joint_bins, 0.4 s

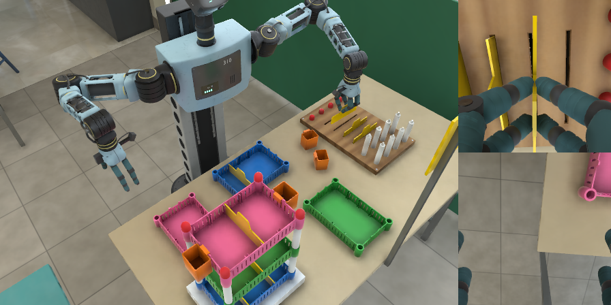R joints 92 126 -77 135 99 -101 -2, 232 -449 201, 0 0 -100, 98 22 0, 112, tips 19 -66 131, 19 66 131, -19 66 131, -19 -66 131. L joints 66 106 -78 120 90 -77 17, 322 463 96, 1 0 -100, -100 -5 -1, 0, tips 19 7 130, 19 -7 131, -19 -7 130, -19 7 130. Torso joints 613. Base. Camera 1115 -521 1144, -59 32 -74, 52 85 -5

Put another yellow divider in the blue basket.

128 128 128 128 128 128 128 255 128 128 128 128 128 128 128 128 128 128 128 128 125 94 145 175 119 110 130 1 128 128 128 128 128 128 128 128 128 128 128 128 128 128 128 128
